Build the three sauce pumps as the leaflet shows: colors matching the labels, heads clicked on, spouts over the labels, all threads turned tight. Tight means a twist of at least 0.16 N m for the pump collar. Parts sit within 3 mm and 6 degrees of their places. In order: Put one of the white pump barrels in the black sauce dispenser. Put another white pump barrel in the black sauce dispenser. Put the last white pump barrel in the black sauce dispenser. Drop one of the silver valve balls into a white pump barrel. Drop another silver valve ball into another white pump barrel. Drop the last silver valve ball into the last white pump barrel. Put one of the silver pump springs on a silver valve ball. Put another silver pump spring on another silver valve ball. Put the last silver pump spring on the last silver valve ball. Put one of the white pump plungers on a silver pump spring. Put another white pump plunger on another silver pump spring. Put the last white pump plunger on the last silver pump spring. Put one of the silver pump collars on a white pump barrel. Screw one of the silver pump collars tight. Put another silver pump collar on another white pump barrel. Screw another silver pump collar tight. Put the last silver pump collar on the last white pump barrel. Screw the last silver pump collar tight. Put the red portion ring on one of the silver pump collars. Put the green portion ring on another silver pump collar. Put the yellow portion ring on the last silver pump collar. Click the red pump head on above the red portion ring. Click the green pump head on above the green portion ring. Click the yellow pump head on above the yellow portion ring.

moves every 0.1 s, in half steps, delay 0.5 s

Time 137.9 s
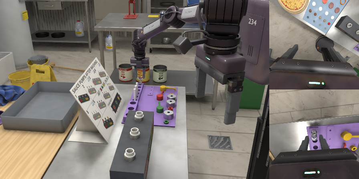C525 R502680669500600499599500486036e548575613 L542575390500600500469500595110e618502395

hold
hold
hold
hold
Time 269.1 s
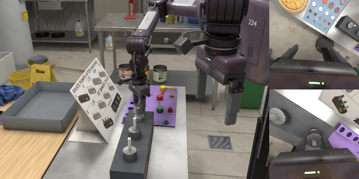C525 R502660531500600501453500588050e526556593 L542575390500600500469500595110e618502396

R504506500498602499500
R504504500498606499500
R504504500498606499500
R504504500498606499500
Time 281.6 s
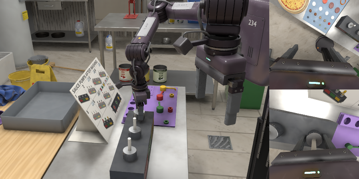C525 R502664531500600500466500594061e526560592 L542575390500600500469500595110e618503396

R502500501500396500500
R502500501500398500500e498500496
R502498501500396500500
R502498501500396500500
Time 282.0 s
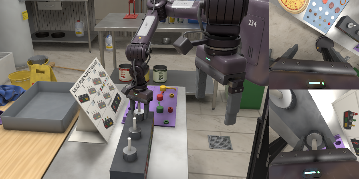C525 R502664531500600500409500542061e525557591 L542575390500600500469500595110e618502396

R502498501500420500500
R503498502500462500500
hold
R502500501
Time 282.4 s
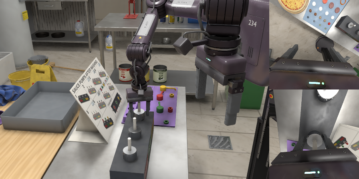C525 R502664531500600500406500465061e524555590 L542575390500600500469500595110e618503396

R502500501500500500481
hold
hold
hold
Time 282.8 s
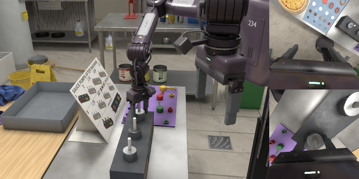C525 R502664531500600500425500433061e524553589 L542575390500600500469500595110e618503396

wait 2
R503498502500524500500
R503498502500566500500
R503498502500596500500
R505498503500604500500
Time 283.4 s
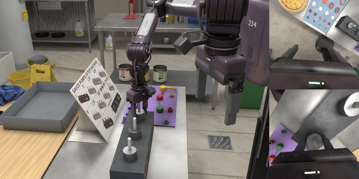C525 R501664531500600500426500433050e524553589 L542575390500600500469500595110e618503396

R505498503500604500500e501512503
R505498503500606500500
R505498503500606500500
R505498503500606500500
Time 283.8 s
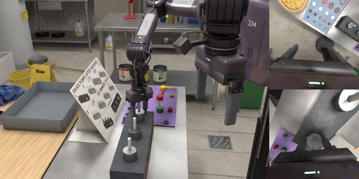C525 R501664531500600500408500460050e525556590 L542575390500600500469500595110e618503396

R507498504500606500500
R508498503500606500500e502512504
R508498503500606500500e502510504
R508496503500604500500e502512501
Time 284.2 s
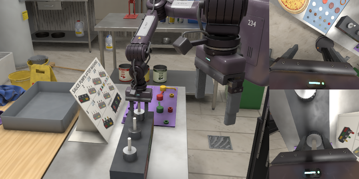C525 R501664531500600500411500546050e525559592 L542575390500600500469500595110e618503396

R508496503500604500500e502512501
R509496501500606500500e502514501
R509496501500606500500e502512501
R507496500500606500500
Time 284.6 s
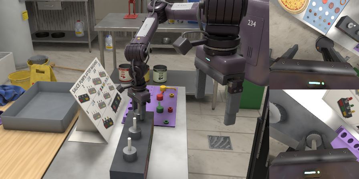C525 R501664531500600500462500593050e526562593 L542575390500600500469500595110e618503396

R507496500500604500500
R507496500499604502500
R507496500499606502500
R507496500499606502500
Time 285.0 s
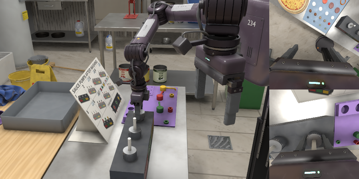C525 R501665532500600500539500592050e527565594 L542575390500600500469500595110e618503396

R506496499499606502500e499506497
R506496499499604502500
R506494499499604502500
R506494499499606502500
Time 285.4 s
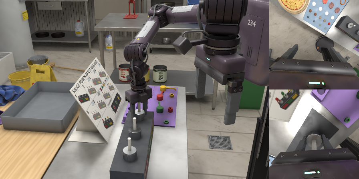C525 R501665532500600501593500537050e528568595 L542575390500600500469500595110e618503396

R504494498499606502500
R503494499499604502500
R503494499499604502500e499504497
R503494499499606502500
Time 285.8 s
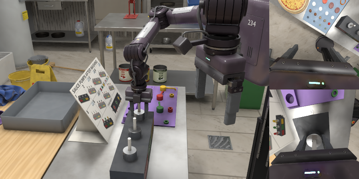C525 R501665532500600500587500451050e529570595 L542575390500600500469500595110e618503396

R503494499500582500500
R503494499500540500500
hold
hold
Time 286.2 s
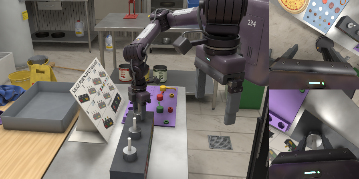C525 R502665532500600500535500406050e530573596 L542575390500600500469500595110e618503396

R503494502500500500511
hold
hold
hold
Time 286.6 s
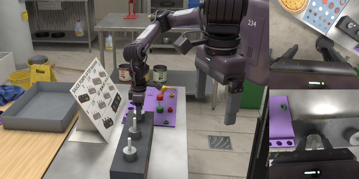C525 R502665531500600500489500401050e530574596 L542575390500600500469500595110e618503396

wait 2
R500498500500492500500
R500500500500456500500
R502500501500418500500
R503498499500400500500
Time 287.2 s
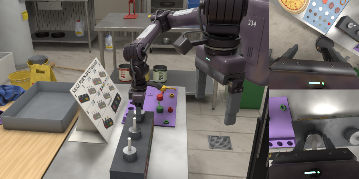C525 R502664532500600500489500401061e530573596 L543575390500600500469500595110e618503396

R503498499500396500500e493486496
R502498501499396502500
R502498501501396503500
R503500502502396501500
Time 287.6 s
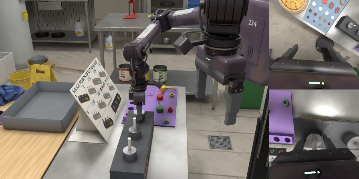C525 R502664531500600500530500405061e530573596 L542575390500600500469500595110e618503396

R502500501500396500500e493486493
R502500501500396500500
R502498501500396500500
R502498501500396500500
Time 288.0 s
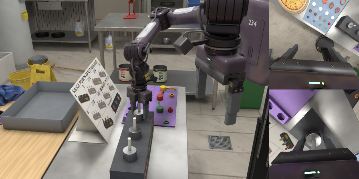C525 R502664531499600500584500446061e529570595 L542575390500600500469500595110e618503396

R502498501500396500500
R503498499500396500500e492486490
R502498501500396500500
R502498501500396500500
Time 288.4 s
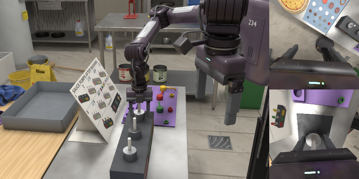C525 R502664531500600500595500532061e528568595 L542575390500600500469500595110e618503396

R503500502500396500500
R502498501499396502500e494484494
R502498501500396500500
R502498501500396500500
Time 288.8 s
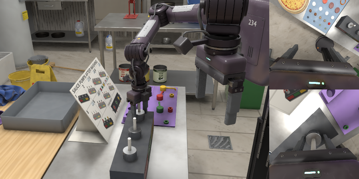C525 R502664531500600500544500590061e527565594 L542575390500600500469500595110e618502396

R502498501500396500500
R503498499500396500500
R503500499500396500500e494482491
R502498501499396502500
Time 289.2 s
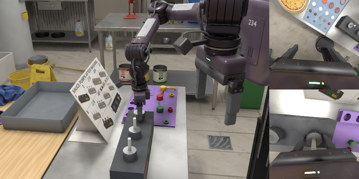C525 R502664531500600500467500594061e526562593 L542575390500600500469500595110e618503396

R502498501500396500500
R503500502500396500500
R502498501500396500500e492480486
R502498501500396500500
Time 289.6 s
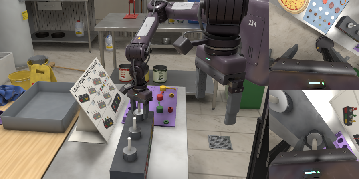C525 R502664531500600500414500551061e526559592 L542575390500600500469500595110e618502396

R500498500500402500500
R503500502500440500500
R502498501500480500500
hold
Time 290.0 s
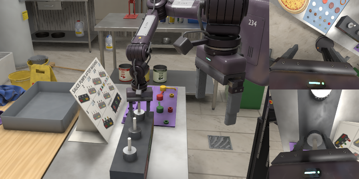C525 R502664531500600500406500465061e525556590 L542575390500600500469500595110e618502396

R502498501500500500481
hold
hold
hold
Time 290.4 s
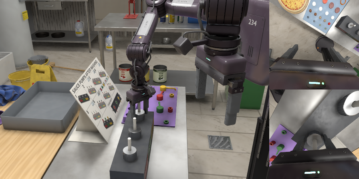C525 R502664531500600500425500434061e524554589 L542575390500600500469500595110e618502396

hold
hold
R503500502500508500500
R503500502500546500500
R503500502500584500500
